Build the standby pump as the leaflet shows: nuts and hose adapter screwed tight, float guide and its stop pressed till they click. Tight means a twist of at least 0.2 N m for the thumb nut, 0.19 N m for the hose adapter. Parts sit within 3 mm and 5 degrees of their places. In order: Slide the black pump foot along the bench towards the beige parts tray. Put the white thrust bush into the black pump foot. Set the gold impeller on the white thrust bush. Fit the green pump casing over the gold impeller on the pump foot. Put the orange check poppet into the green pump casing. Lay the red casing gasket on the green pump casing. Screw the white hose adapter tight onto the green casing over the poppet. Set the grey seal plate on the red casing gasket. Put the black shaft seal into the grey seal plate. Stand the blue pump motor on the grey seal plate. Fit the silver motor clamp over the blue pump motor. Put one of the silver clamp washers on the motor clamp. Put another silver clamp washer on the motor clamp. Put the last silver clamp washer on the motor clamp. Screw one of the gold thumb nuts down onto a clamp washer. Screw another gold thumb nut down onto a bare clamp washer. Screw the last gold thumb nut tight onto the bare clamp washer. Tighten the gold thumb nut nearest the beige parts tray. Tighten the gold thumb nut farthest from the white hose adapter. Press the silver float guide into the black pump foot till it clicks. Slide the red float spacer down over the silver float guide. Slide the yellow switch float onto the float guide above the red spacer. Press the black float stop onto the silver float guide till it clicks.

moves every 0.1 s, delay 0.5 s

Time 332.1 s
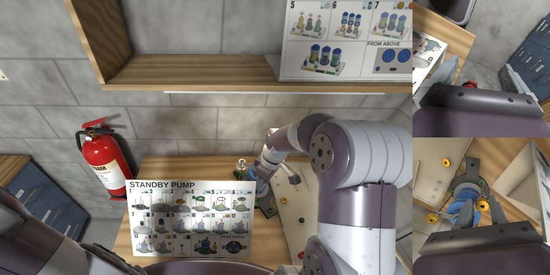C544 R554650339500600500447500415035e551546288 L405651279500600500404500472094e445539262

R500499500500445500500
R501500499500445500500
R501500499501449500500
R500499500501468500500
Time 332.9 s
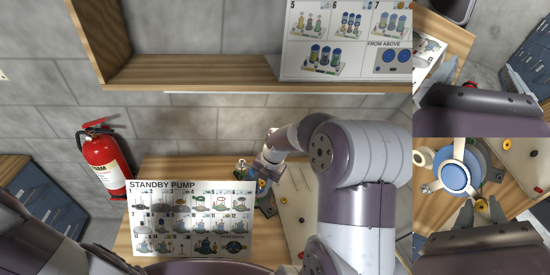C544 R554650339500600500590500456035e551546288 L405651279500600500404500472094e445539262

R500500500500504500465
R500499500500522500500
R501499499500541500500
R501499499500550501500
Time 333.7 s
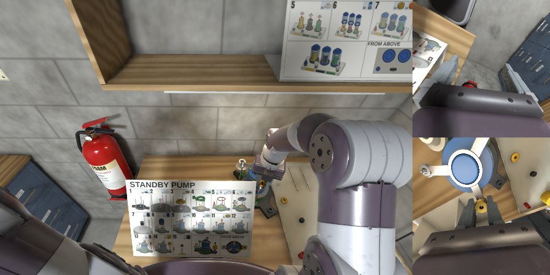C544 R554650339500600500588500453026e551546288 L405651279500600500404500472094e445539262

R500499501500551501500
R500499501500551501500
R500499501500552501500
R500499502500552501500
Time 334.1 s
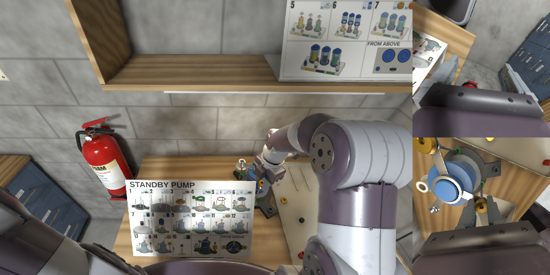C544 R554650339500600500530500404026e550546288 L405651279500600500404500472094e445539262

R500499502500551501500
R500499503500551501500
R501499503500552501500
R501499503500552501500
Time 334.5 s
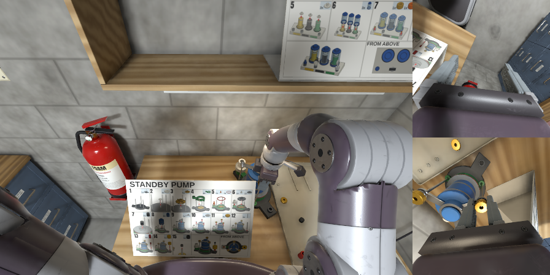C544 R554650339500600500454500411026e551546288 L405651279500600500404500472094e445539263

R502499503500552501500
R502499503501551501500
R502499503501551500500
R502499501500552500500
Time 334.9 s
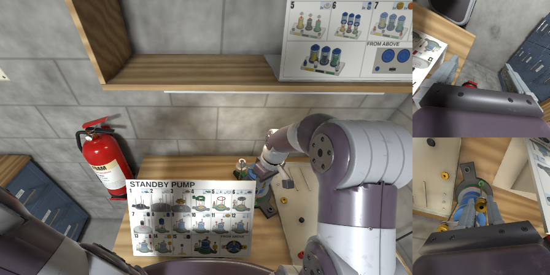C544 R554650338500600500405500469026e551546288 L405651279500600500404500472094e445539263

R501499500500552501500
R501499500500551501500
R501499501500551501500
R501499501500552501500
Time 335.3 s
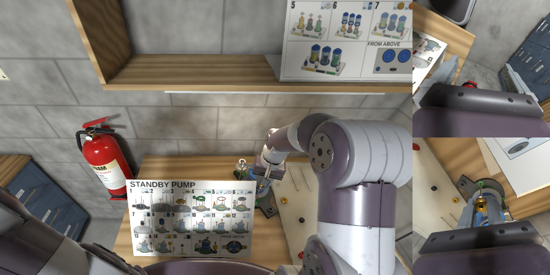C544 R554650339500600500411500545025e551546288 L405651279500600500404500472094e445539262

R501499501500552501500
R501499501501552501500
R501499501500552500500
R501499502500551500500
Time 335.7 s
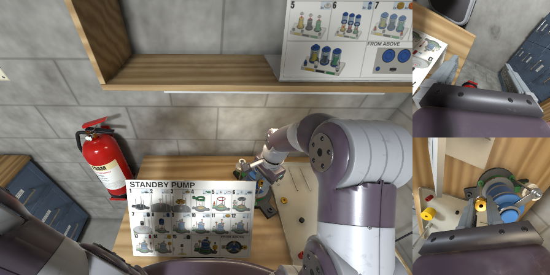C544 R554650339500600500468500595024e551546288 L405651279500600500404500472094e445539262

R501499502500551501500
R501499502501552501500
R501499502500548500500
R502499502500530500500
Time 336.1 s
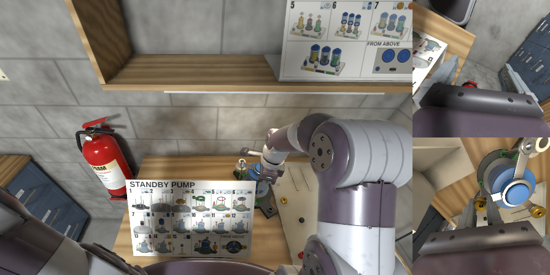C544 R554650338500600500545500589024e551546288 L405651279500600500404500472094e445539262

R502499502501511500500
hold
hold
R501500500500500500500
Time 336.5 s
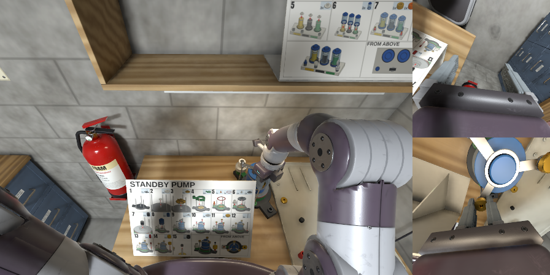C544 R554650338500600500595500533024e551546288 L405651279500600500404500472094e445539263

hold
hold
hold
R501500500500500500500
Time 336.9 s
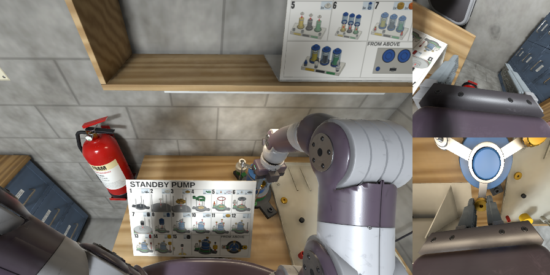C544 R554650338500600500599500515024e551546288 L405651279500600500404500472094e445539262

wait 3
R501500500500496500511
R501500501501477500500
R502499502501457500500
R501499501500449499500
R501499500500448499500
R500500499500447500500
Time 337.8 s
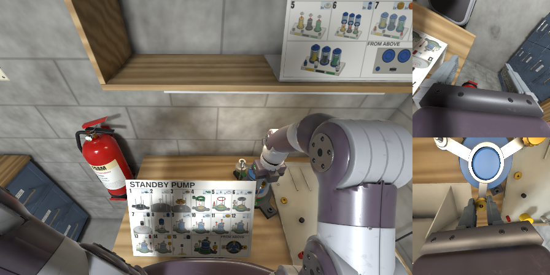C544 R553650338500600500599500517032e551546288 L405651279500600500404500472094e445539262

R500500499500447500500
R500500499500448500500
R501499500500448500500
R501499500501447499500
